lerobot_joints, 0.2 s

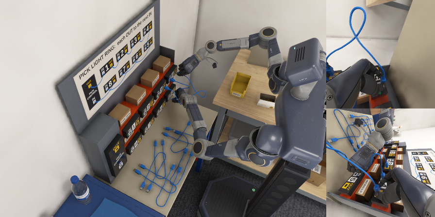R joints 57 100 -107 79 -29 34 61, 627 -241 272, 70 2 -72, -2 100 1, 3, tips 15 34 125, 16 59 126, 7 45 63, -10 43 55, -22 42 51. L joints -11 50 -53 53 31 -34 -51, 620 -171 105, 71 0 -71, 0 100 0, 3, tips 14 -34 124, 16 -59 126, 7 -45 63, -10 -43 55, -22 -42 50. Torso joints 655. Base. Camera 193 839 1280, 30 -58 -76, -89 -46 1
{"right_j1.pos": 57.0, "right_j2.pos": 99.6, "right_j3.pos": -106.9, "right_j4.pos": 78.6, "right_j5.pos": -28.8, "right_j6.pos": 33.8, "right_j7.pos": 61.0, "right_grip.pos": 3, "right_thumb_x.pos": 15.1, "right_thumb_y.pos": 33.6, "right_thumb_z.pos": 124.5, "right_index_x.pos": 16.3, "right_index_y.pos": 58.9, "right_index_z.pos": 125.5, "right_middle_x.pos": 6.7, "right_middle_y.pos": 44.8, "right_middle_z.pos": 62.6, "right_ring_x.pos": -9.8, "right_ring_y.pos": 43.2, "right_ring_z.pos": 55.3, "right_little_x.pos": -22.3, "right_little_y.pos": 42.2, "right_little_z.pos": 50.8, "left_j1.pos": -11.0, "left_j2.pos": 49.8, "left_j3.pos": -52.7, "left_j4.pos": 53.4, "left_j5.pos": 31.3, "left_j6.pos": -33.7, "left_j7.pos": -51.5, "left_grip.pos": 3, "left_thumb_x.pos": 14.4, "left_thumb_y.pos": -34.1, "left_thumb_z.pos": 124.3, "left_index_x.pos": 15.8, "left_index_y.pos": -59.3, "left_index_z.pos": 126.1, "left_middle_x.pos": 6.8, "left_middle_y.pos": -44.9, "left_middle_z.pos": 62.7, "left_ring_x.pos": -10.2, "left_ring_y.pos": -43.4, "left_ring_z.pos": 55.3, "left_little_x.pos": -22.1, "left_little_y.pos": -42.1, "left_little_z.pos": 50.3, "t1.pos": 654.6, "forward.pos": 0.0, "left.pos": 0.0, "turn_left.pos": 0.0}

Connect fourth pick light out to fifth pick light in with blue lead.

{"right_j1.pos": 57.2, "right_j2.pos": 100.2, "right_j3.pos": -107.4, "right_j4.pos": 79.6, "right_j5.pos": -28.6, "right_j6.pos": 32.1, "right_j7.pos": 62.6, "right_grip.pos": 0, "right_thumb_x.pos": 17.6, "right_thumb_y.pos": 50.5, "right_thumb_z.pos": 118.6, "right_index_x.pos": 18.7, "right_index_y.pos": 42.6, "right_index_z.pos": 119.4, "right_middle_x.pos": 6.7, "right_middle_y.pos": 44.8, "right_middle_z.pos": 62.8, "right_ring_x.pos": -10.2, "right_ring_y.pos": 43.4, "right_ring_z.pos": 55.2, "right_little_x.pos": -22.0, "right_little_y.pos": 42.2, "right_little_z.pos": 51.0, "left_j1.pos": -11.0, "left_j2.pos": 49.9, "left_j3.pos": -52.7, "left_j4.pos": 53.4, "left_j5.pos": 31.4, "left_j6.pos": -33.8, "left_j7.pos": -51.5, "left_grip.pos": 0, "left_thumb_x.pos": 16.6, "left_thumb_y.pos": -52.0, "left_thumb_z.pos": 118.4, "left_index_x.pos": 18.9, "left_index_y.pos": -40.2, "left_index_z.pos": 118.8, "left_middle_x.pos": 6.8, "left_middle_y.pos": -44.9, "left_middle_z.pos": 62.9, "left_ring_x.pos": -10.3, "left_ring_y.pos": -43.7, "left_ring_z.pos": 55.2, "left_little_x.pos": -21.6, "left_little_y.pos": -41.6, "left_little_z.pos": 50.3, "t1.pos": 654.6, "forward.pos": -0.1, "left.pos": 0.0, "turn_left.pos": 0.0}
